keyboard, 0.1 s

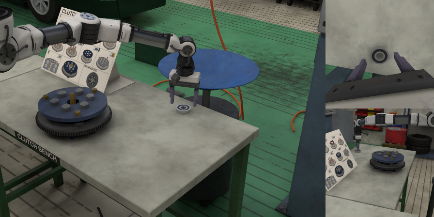R 91 778 1485, -1 100 0, -97 0 23, 78. Base. Camera 820, 1 48 88, 100 -1 0

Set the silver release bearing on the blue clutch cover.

> f4
